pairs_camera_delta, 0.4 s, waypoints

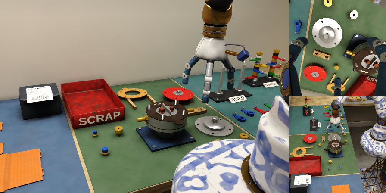R 181 -26 750, -2 91 42, -96 9 -25, 135, tips 0 -76 147, 65 38 147, -65 38 147. Base. Camera 429, 3 -91 -42

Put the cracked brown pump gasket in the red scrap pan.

position x=-101 y=+22 z=-28 rotation rx=-0.6 ry=+16.8 rz=+8.1 grip=-1 thumb thumb_x=+0 thumb_y=+0 thumb_z=+0 index index_x=+0 index_y=+0 index_z=+0 middle middle_x=-1 middle_y=+0 middle_z=+0 | base forward=+0 left=+0 turn_left=+0.0
